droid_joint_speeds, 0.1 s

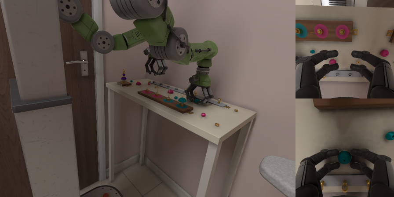R joints -7 0 43 51 141 116 59, 524 -143 2, -1 0 -100, 1 100 0, 25, tips 19 -20 130, 18 21 131, -18 21 130, -18 -21 131. L joints -15 -15 51 79 114 155 38, 446 102 104, 0 0 -100, 1 100 0, 28, tips 18 22 130, 18 -22 130, -18 -22 131, -18 22 130. Torso joints 829. Base. Camera -159 -523 257, 63 70 -32, 76 -65 7

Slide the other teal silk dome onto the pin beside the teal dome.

[0.00, 0.02, -0.03, -0.01, 0.02, -0.03, 0.02, 0.87, 0.000, 0.000, 0.000, 0.000, -0.011, 0.000, 0.000, 0.000, 0.000, 0.000, 0.011, 0.000, 0.00, 0.00, 0.00, 0.00, 0.00, 0.00, 0.00, 0.77, 0.000, 0.000, 0.000, 0.000, 0.000, 0.000, 0.000, 0.000, 0.000, 0.000, 0.000, 0.000, 0.000, 0.000, 0.000, 0.00]
